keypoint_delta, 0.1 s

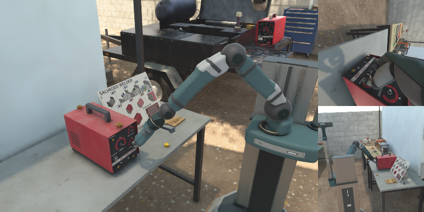R -125 693 962, -46 71 53, -58 21 -79, 7, tips 17 31 124, 16 62 125, 6 45 62. Base. Camera 816, -1 46 89, 100 2 0

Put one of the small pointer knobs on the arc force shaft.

R495500503497501495505498507t500514496i502487496m500500500
